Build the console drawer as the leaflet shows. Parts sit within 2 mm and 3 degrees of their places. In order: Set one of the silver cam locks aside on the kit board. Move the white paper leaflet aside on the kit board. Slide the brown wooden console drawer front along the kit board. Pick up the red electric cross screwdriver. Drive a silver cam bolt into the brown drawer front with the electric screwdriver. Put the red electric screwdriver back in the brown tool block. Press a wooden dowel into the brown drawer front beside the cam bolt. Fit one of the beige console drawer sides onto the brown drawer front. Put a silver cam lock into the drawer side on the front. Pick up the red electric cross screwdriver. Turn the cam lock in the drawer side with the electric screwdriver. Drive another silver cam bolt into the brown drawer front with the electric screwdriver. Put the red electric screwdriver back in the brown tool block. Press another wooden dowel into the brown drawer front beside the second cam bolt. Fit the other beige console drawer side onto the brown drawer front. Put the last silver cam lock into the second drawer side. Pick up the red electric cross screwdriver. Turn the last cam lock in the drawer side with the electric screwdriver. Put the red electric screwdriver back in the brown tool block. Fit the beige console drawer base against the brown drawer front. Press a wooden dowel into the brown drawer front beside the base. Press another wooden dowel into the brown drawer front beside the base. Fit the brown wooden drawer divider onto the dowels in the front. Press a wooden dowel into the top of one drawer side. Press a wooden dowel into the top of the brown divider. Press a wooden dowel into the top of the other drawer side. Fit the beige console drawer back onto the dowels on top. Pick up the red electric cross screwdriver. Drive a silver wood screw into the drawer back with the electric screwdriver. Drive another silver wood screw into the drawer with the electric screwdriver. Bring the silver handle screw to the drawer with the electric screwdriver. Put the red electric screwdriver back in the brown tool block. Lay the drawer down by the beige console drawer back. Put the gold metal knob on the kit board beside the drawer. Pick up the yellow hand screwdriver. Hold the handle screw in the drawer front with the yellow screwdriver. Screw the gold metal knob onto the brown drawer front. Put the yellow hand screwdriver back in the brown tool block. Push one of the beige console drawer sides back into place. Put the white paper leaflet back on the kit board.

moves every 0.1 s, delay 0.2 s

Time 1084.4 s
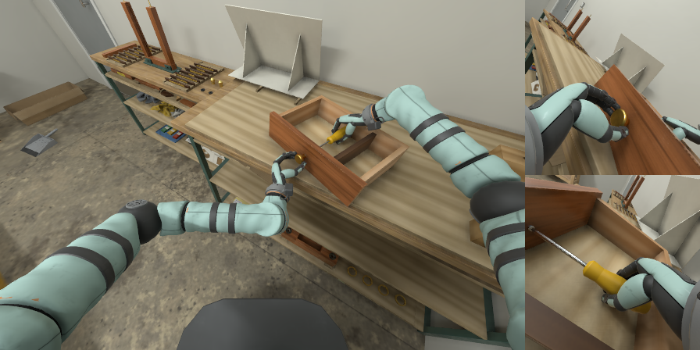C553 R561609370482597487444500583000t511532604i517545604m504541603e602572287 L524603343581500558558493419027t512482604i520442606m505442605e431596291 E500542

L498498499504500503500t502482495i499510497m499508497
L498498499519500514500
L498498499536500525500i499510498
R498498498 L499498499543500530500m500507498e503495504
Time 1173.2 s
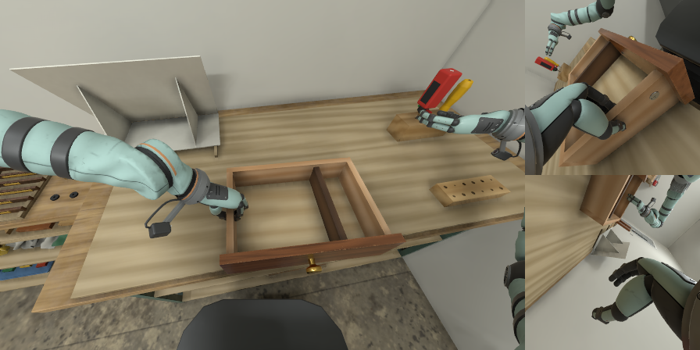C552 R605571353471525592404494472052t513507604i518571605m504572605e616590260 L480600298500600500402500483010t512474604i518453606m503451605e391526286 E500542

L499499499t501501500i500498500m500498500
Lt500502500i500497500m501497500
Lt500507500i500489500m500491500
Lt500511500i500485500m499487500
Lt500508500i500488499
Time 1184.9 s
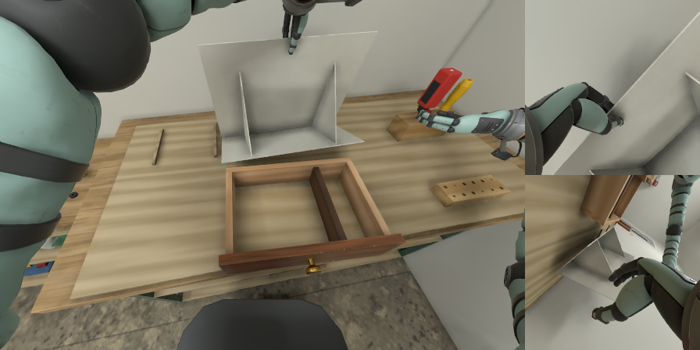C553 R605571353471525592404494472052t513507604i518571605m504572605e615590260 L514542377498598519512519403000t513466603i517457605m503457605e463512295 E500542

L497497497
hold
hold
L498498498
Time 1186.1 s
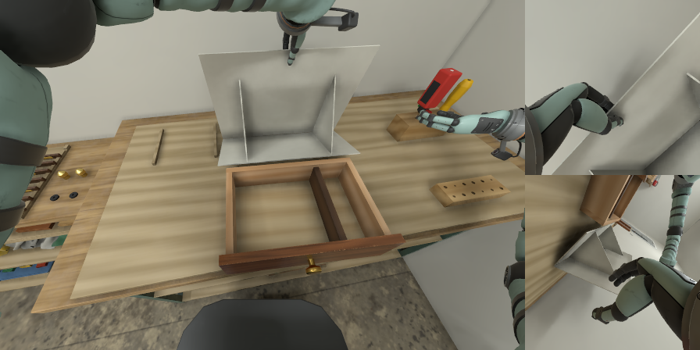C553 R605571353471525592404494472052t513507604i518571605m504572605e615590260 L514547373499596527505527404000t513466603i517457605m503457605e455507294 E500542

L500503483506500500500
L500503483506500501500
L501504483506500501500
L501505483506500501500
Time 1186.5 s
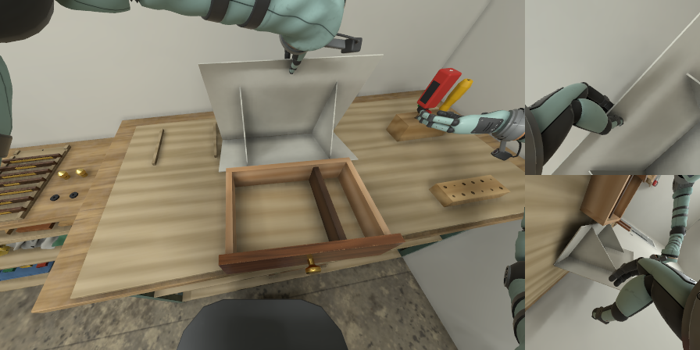C552 R605571353471525592404494472052t513507604i518571605m504572605e615590260 L515549366498593535504536407000t513465603i517457605m503457605e452502291 E500542

L501505483506500501500e507493493
L501506484506500501500e508494493
L501506484506500501500
L500506485506500500500
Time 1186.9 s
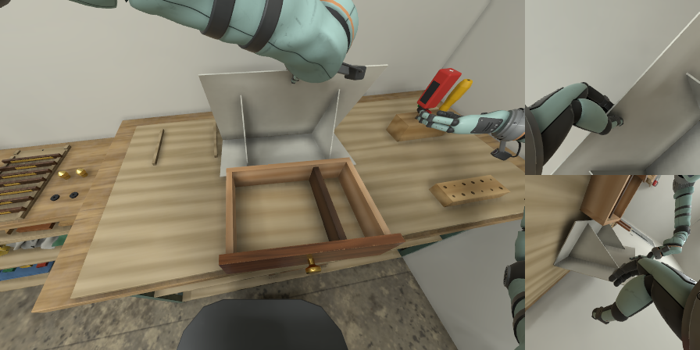C552 R605571353471525592404494472052t513507604i518571605m504572605e615590260 L516552360497589545503545411000t513465603i517457605m503457605e454498288 E500542

L500506486506500500500
L500505488504500501500
L500502494502500501500
hold
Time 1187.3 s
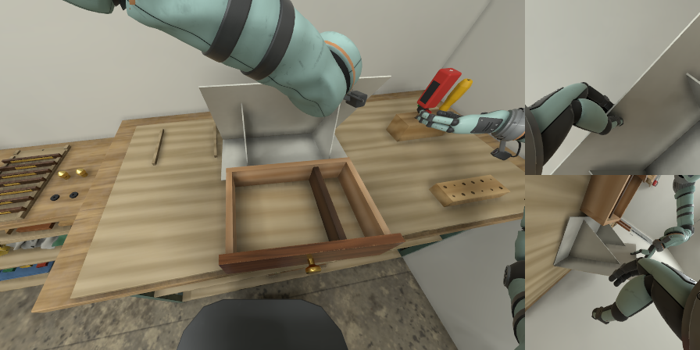C552 R605571353471525592404494472052t513507604i518571605m504572605e615590260 L516554354496585553503553415000t513465603i517457605m503457605e456495285 E500542

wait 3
Lt501479490i499515493m501507497
Lt500499500i500501500m500501500
Lt500501500i500499500m500499500
Lt500501500i501499500m500498500
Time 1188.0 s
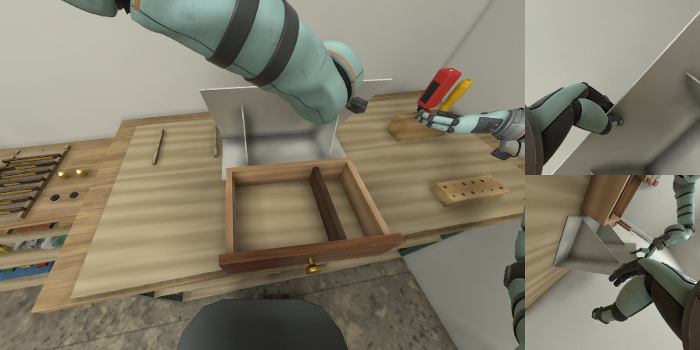C552 R605571353471525592404494472052t513507604i518571605m504572605e615590260 L517555353495584554502554416000t513466603i517457605m504457605e457495285 E500542

Lt500501499i500498499m500498499
Lt500501499i500497499m500497499
Lt500508500i500491500m500490500
Lt500515500i500486501m500485501
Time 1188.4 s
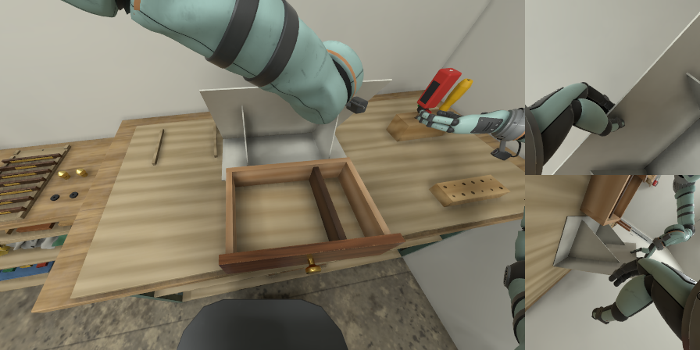C552 R605571353471525592404494472052t513507604i518571605m504572605e615590260 L517555353495584554502554416002t513469604i518455605m504455605e457495285 E500542

Lt500514501i500487501m500486501
Lt500508500
hold
hold
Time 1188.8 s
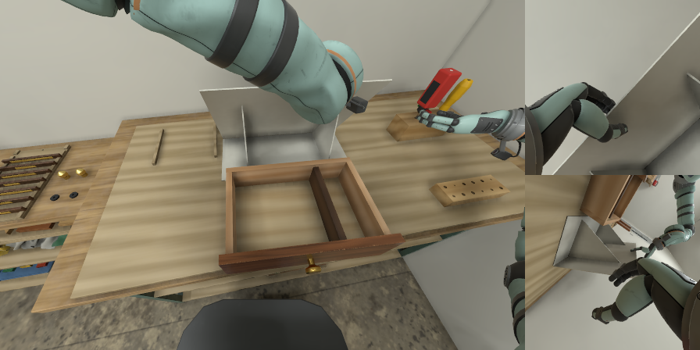C552 R605571353471525592404494472052t513507604i518571605m504572605e615590260 L517555353496584554502554416026t513481604i517442605m504442605e457495285 E500542

hold
Lt499500501
L499493495t499501501i500499500m500499500
L499483489
L500475482t500503500i500496500m500496500
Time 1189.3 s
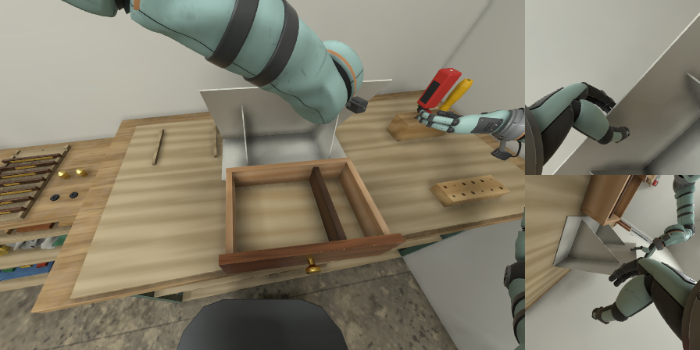C553 R605571353471525592404494472052t513507604i518571605m504572605e615590260 L517554353496584554502554416033t513484605i517439605m504438606e457494284 E500542

L501473477
L502473472
L504474468e496489488
L504478469e493496497
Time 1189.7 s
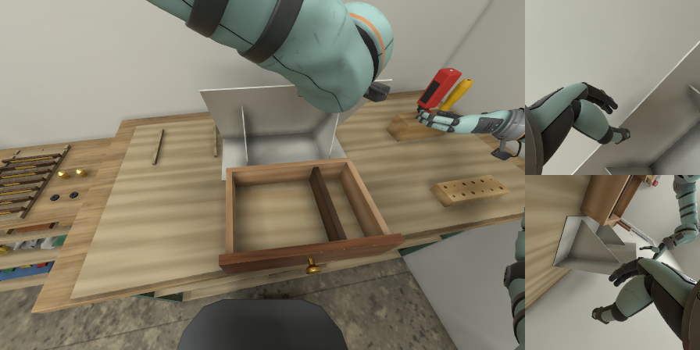C552 R605571353471525592404494472052t513507604i518571605m504572605e615590260 L517545345496584554502554416039t512486605i518435605m504435606e456489279 E500542

L503483476e495498499
L501489485e499498498
hold
hold
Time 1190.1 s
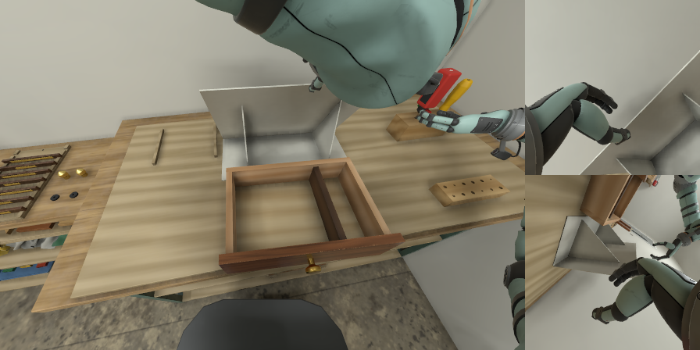C552 R605571353471525592404494472052t513507604i518571605m504572605e615590260 L519536334496584554502554416040t512487605i518435605m504434606e453485275 E500542

L499499499
hold
hold
hold
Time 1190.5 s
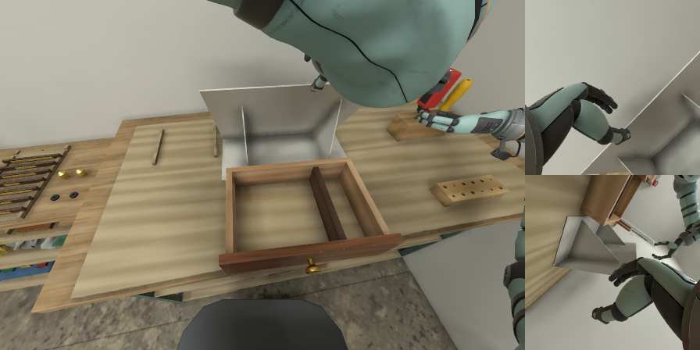C552 R605571353471525592404494472052t513507604i518571605m504572605e615590260 L519536333495584554502554416040t512487605i518435605m504434606e453485275 E500542

L499499499
hold
hold
hold
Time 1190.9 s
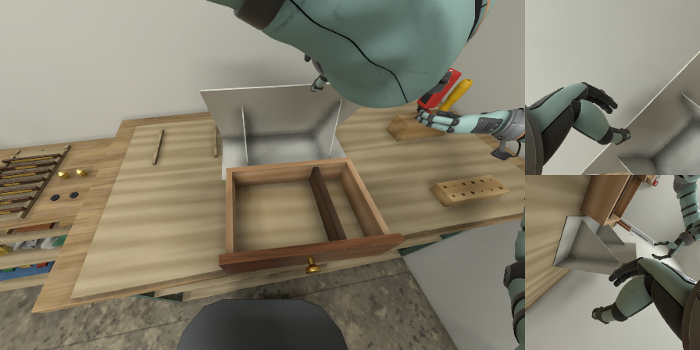C552 R605571353471525592404494472052t513507604i518571605m504572605e615590260 L519536333495584554502554416040t512487605i518435605m504434606e453485275 E500542

done
